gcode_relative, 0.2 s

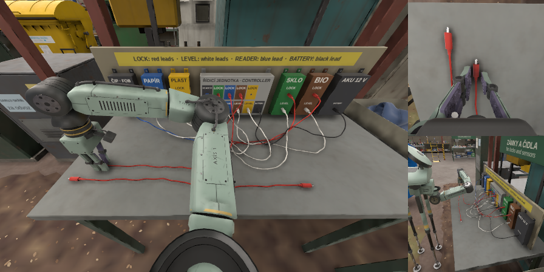R 528 351 24, 0 7 -100, 100 1 0, 21. Base. Head 0 42. Camera 240 0 408, 74 0 -67, 0 -100 0

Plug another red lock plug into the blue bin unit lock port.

G91 G1 X0.4 Y-0.9 Z-4.9
